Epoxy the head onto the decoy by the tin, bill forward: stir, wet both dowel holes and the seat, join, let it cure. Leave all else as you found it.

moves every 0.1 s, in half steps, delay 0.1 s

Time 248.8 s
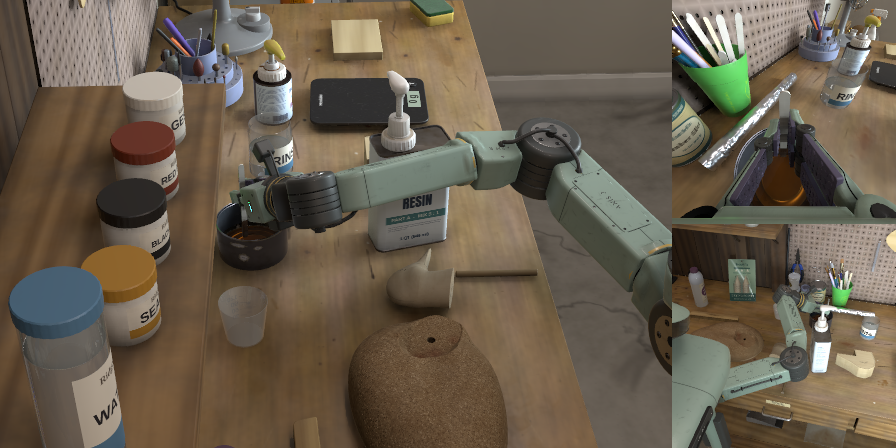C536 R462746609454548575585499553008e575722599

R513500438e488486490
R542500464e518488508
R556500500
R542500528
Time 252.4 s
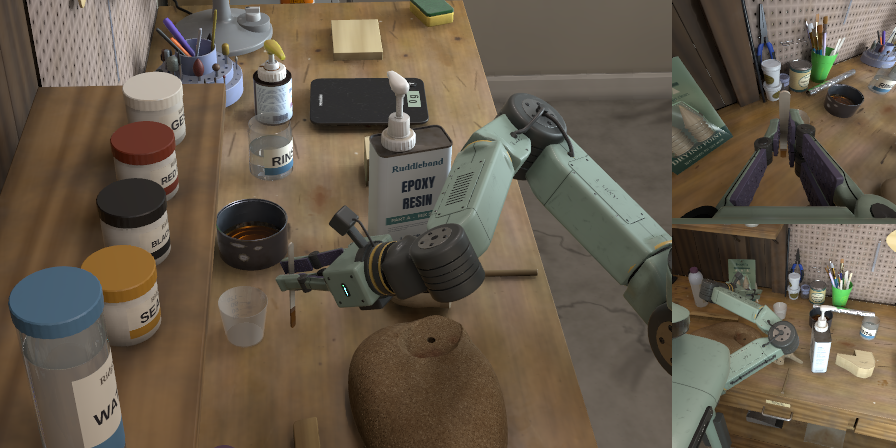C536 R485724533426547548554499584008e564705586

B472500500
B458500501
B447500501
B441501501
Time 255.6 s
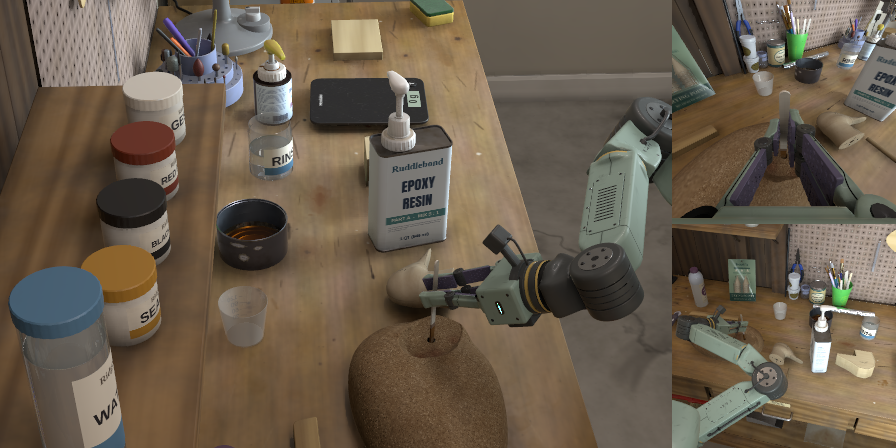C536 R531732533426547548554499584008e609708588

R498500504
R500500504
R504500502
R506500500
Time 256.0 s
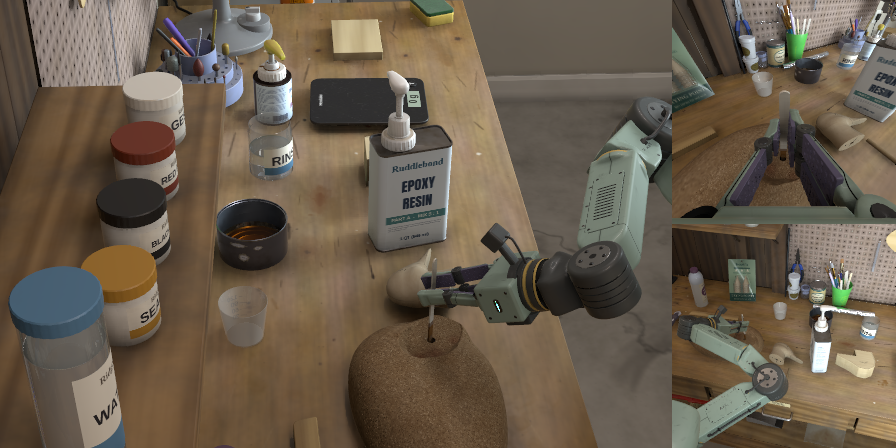C536 R531732534426547548554499584008e609708589

R504506500
R502512500
R502512498
R504504496
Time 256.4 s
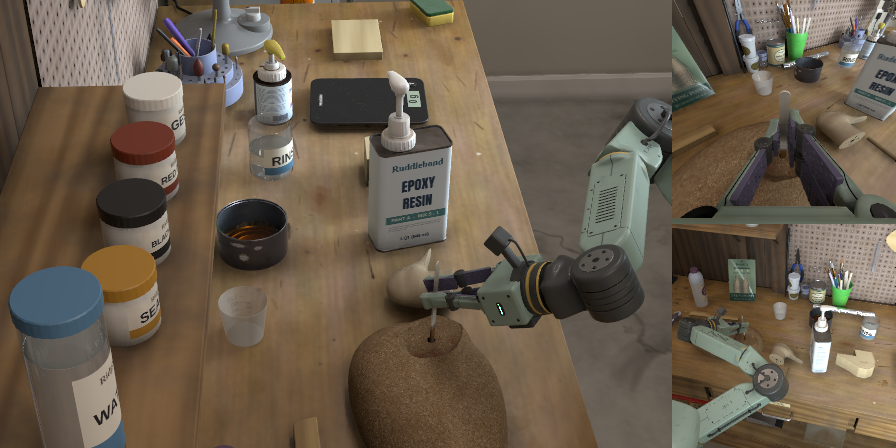C536 R532733534426547548554499584008e609708589

R502500496
R500500496
R496500498
R494500500
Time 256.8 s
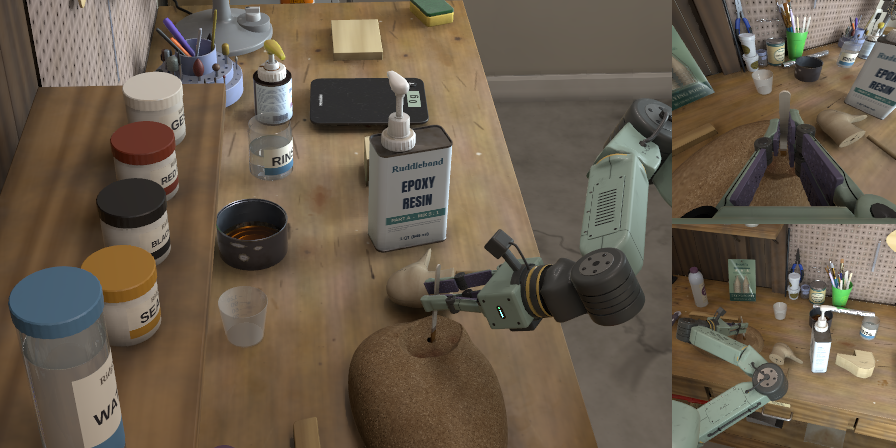C536 R532733533426547548554499584008e609708588

R494500502
R496500504
R498500504
R500500504
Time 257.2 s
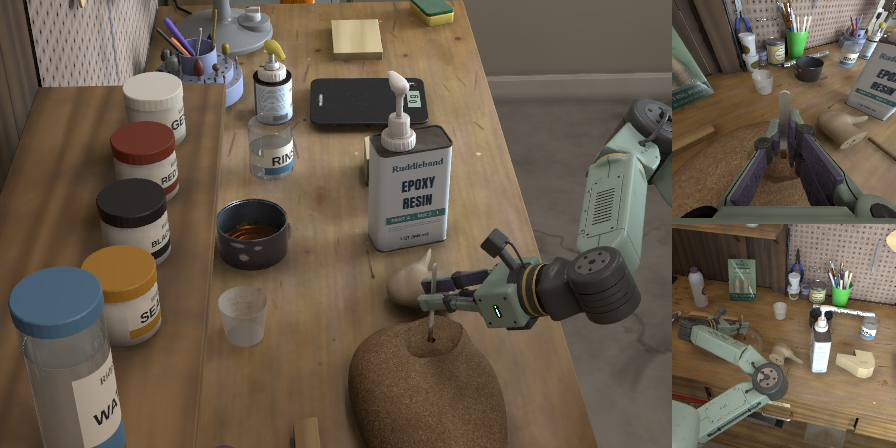C536 R531733534426548548554499584008e609708588

R504500502
R506500500
R504506500
R502512500
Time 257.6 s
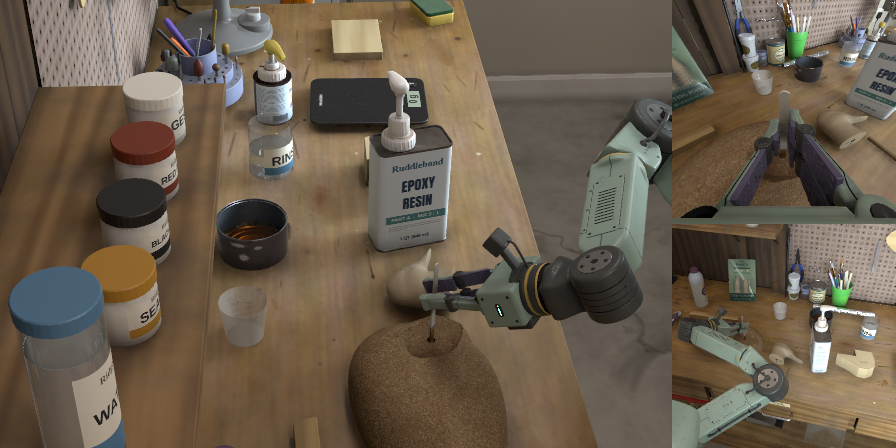C536 R532733534426547548554499584008e609709589

R504510498
R504504496
R502502496
R500500496
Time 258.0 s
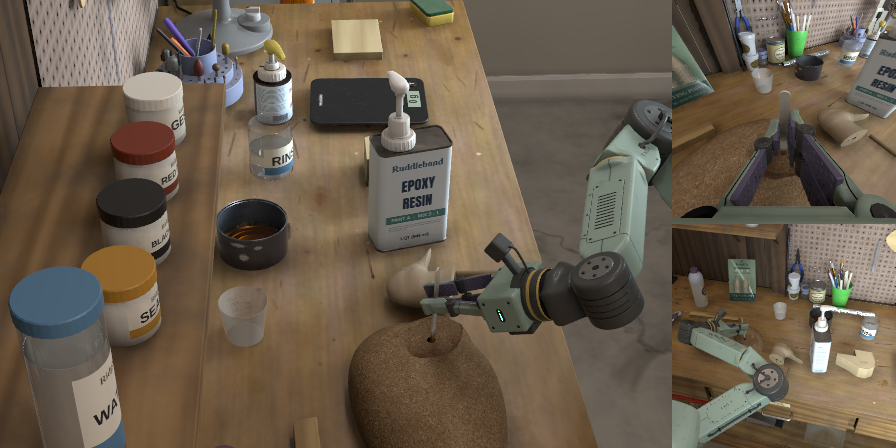C536 R532735533426547548554499584008e609709589

R498500498
R494500500
R494500502
R494500504
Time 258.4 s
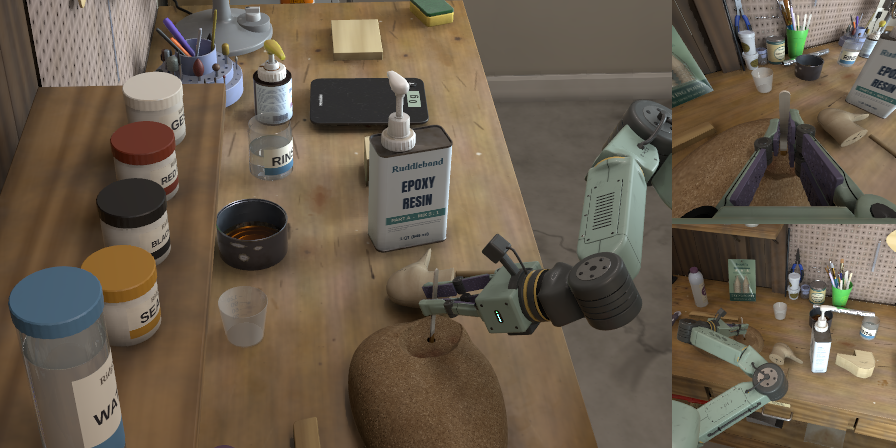C536 R531735533426547548554499584008e608709588

R498500504
R500500504
R504500502
R506500500
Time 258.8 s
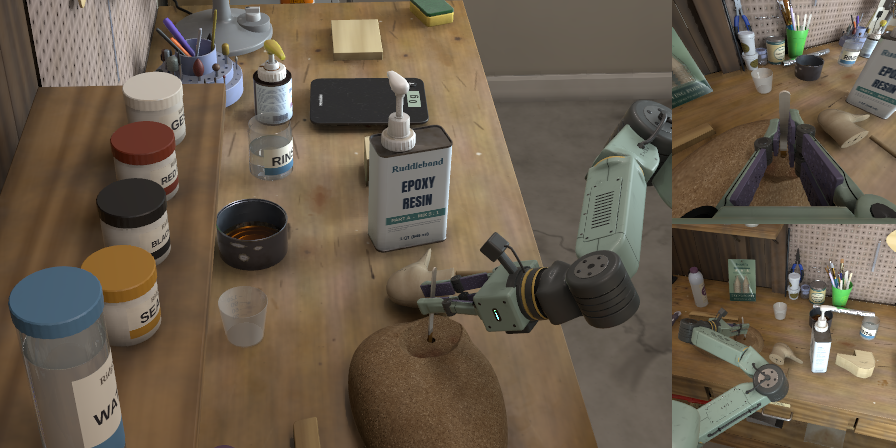C536 R531735534426547548554499584008e609709589

R504498498
R500494498
R500482498
R500470498
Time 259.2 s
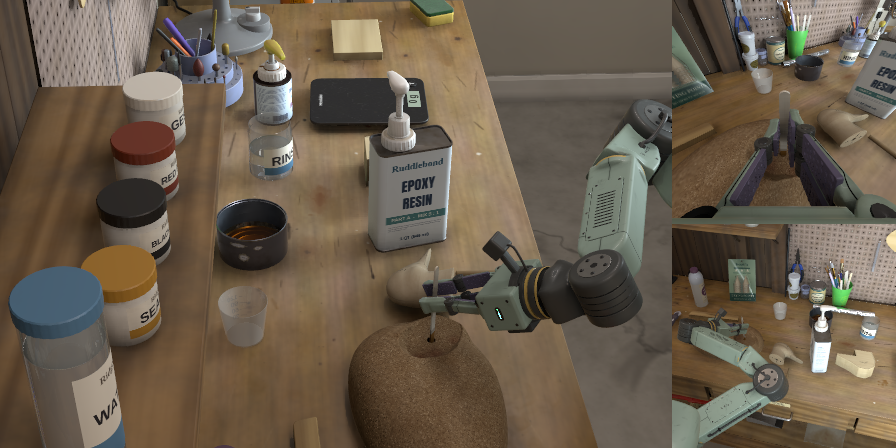C536 R532734533426547548554499584008e609709589

R500464500
R500464502
R498468508
R498474514
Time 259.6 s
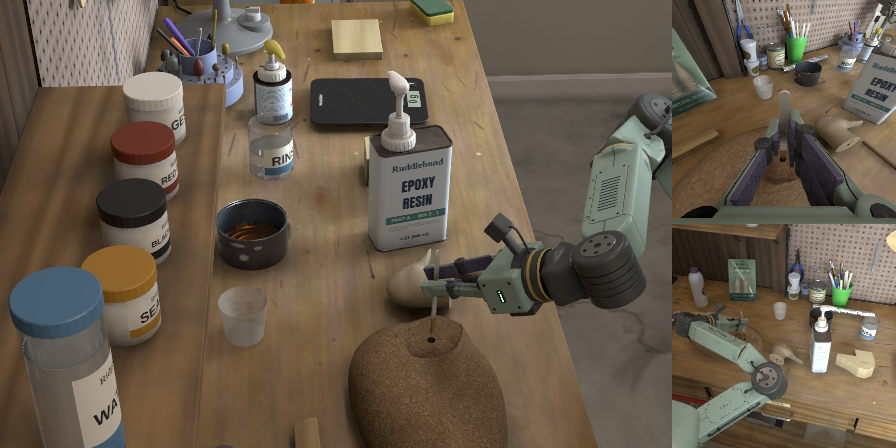C536 R532727534426547548554499584008e609706588

R498486510
R500494504
hold
hold
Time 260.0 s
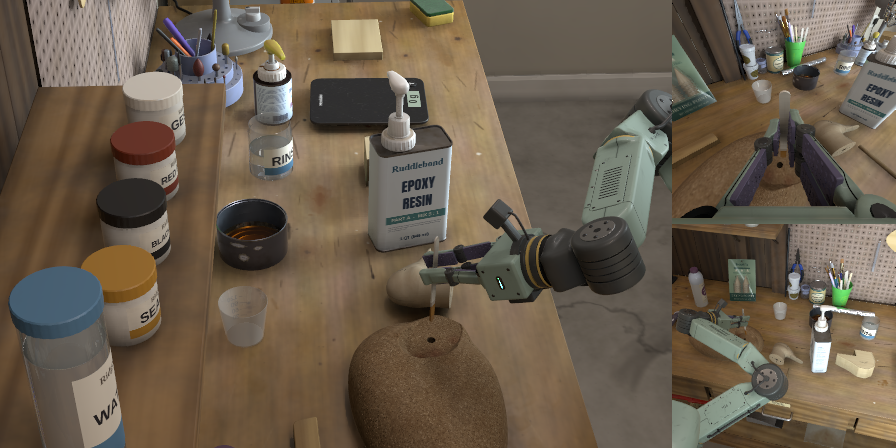C536 R531724535426547548554499584008e611705589

hold
R464496536500504500500
R431490573500510500500
R415496591498512500500
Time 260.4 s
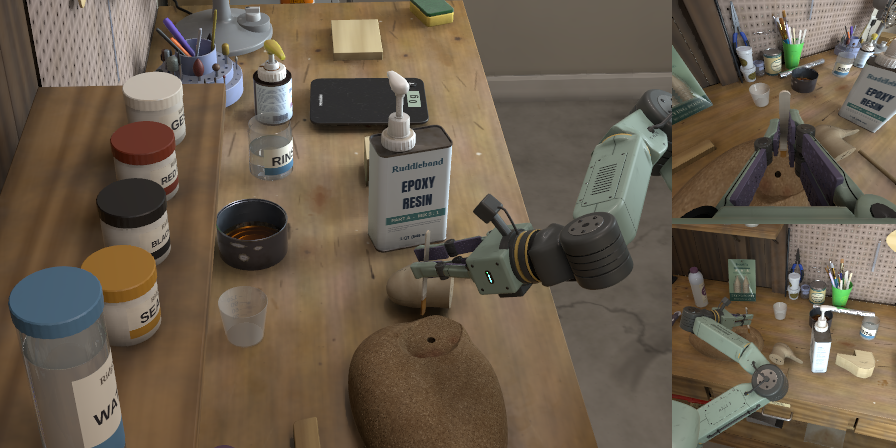C536 R526723540428548550556499583008e612705589

R415502593498510500500
R413506597500510500500
R415506595500510500500
R413506595502510502500
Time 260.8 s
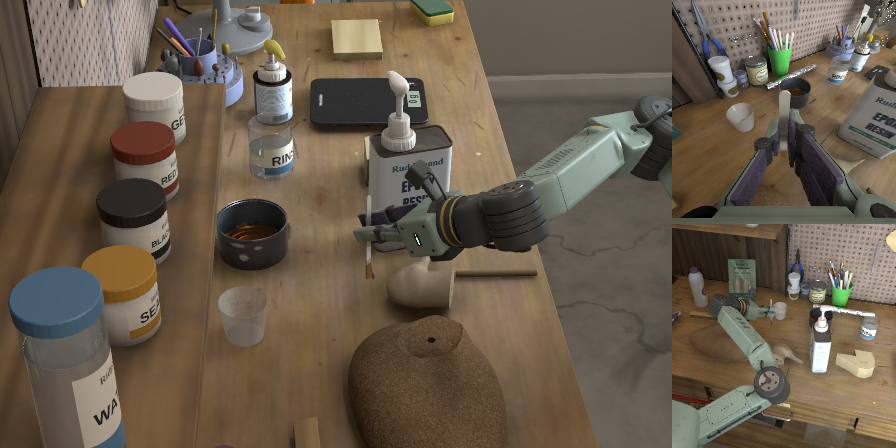C536 R508724560433549555563499578008e611708591

R413504593502508502500
R413504595500510502500
R413502595500510502500
R415500593502508502500
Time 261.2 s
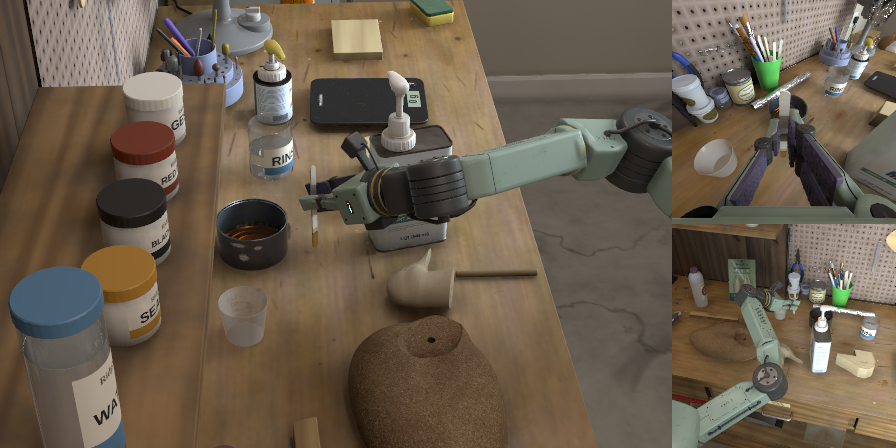C536 R489725580437549560569499572008e606711587

R419502591502508502500
R427512581502508504500
R439524567502508504500
R454542550502506502500
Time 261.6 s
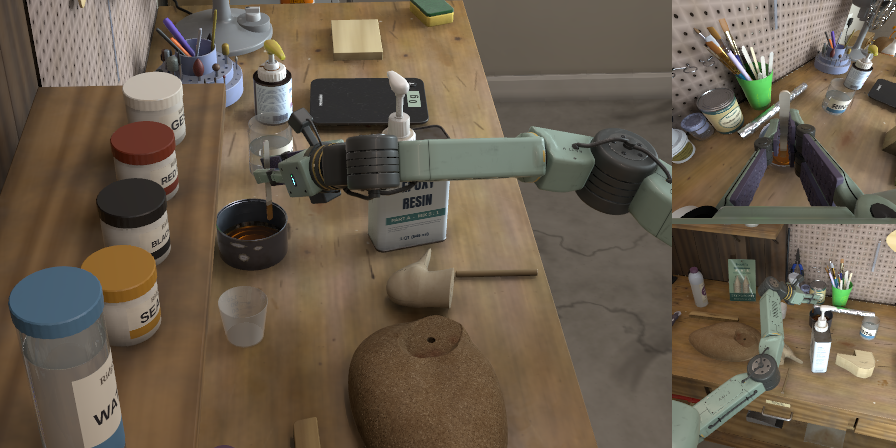C536 R473726598441549565573499568008e597715579

R470560532502504502500
R482572520502504502500
R488578512502504502500
R494558504
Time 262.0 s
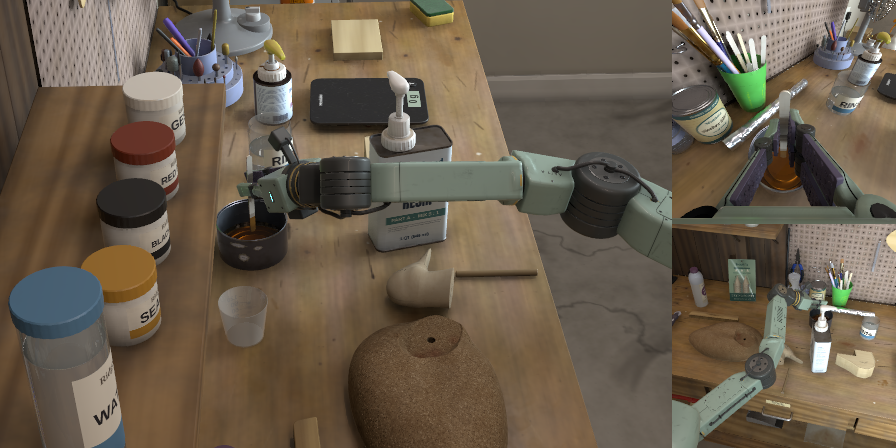C536 R467739604443547567576499565008e591721574

R498530502
R500512500
R500506500
hold
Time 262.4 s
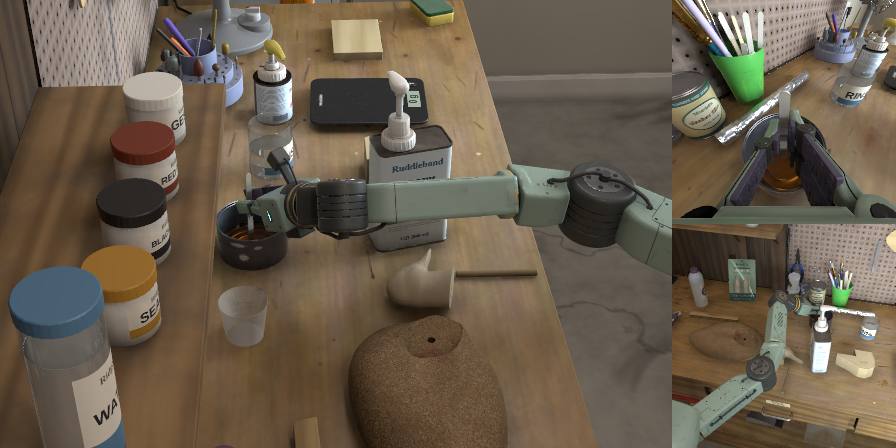C536 R466746604443547568576499565008e590726574

R502492500
R506446494498498498500
R514398484498496498500
R534394464498494498500
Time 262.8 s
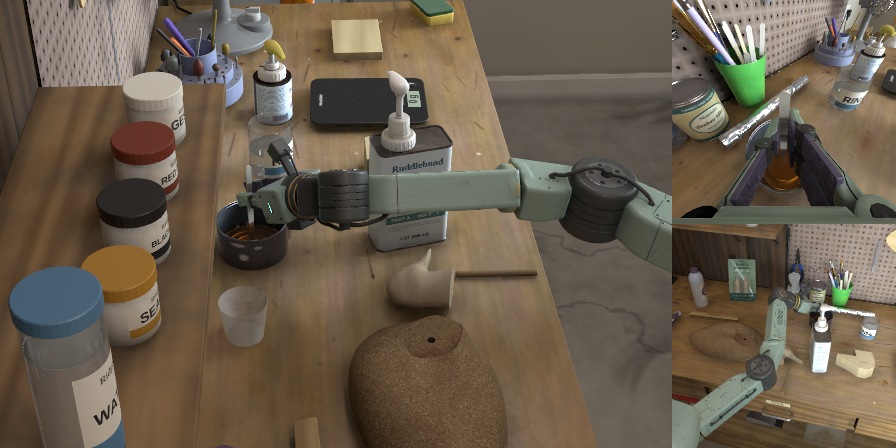C536 R467739604443547567576499565008e591724575

R550426446500492500500
R567462427500490500500
R583486411498490498500
R591498403498490498500
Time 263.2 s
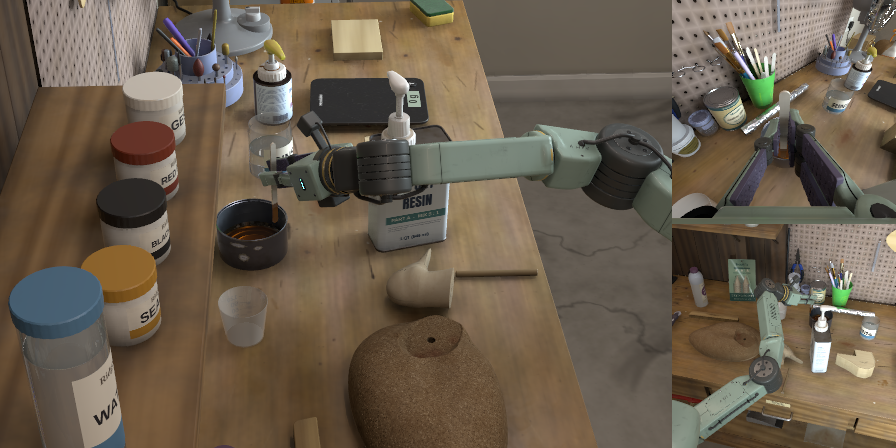C536 R479725590438547563571499570008e599714581

R593500399498490498500
R595500399500490498500
R593498401500490498500
R593498399498490498500e524478510
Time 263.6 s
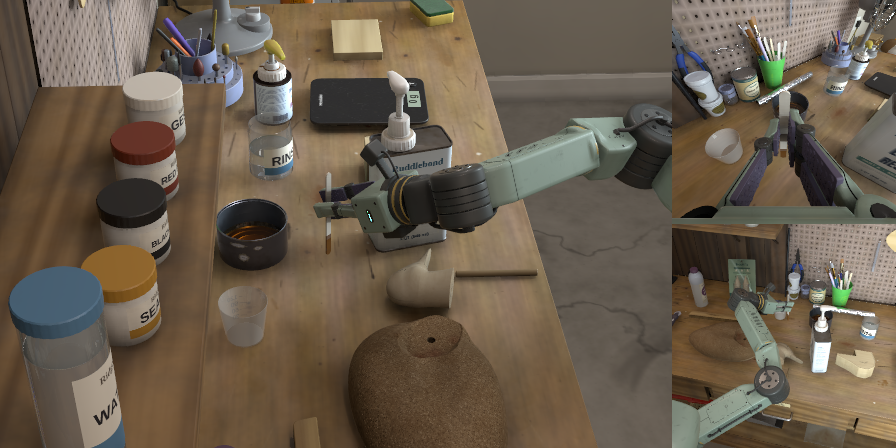C536 R500724569433547557565499576008e609711590

R591496401498490498500
R593496401500490498500
R593496399500490498500
R581502409500490500500
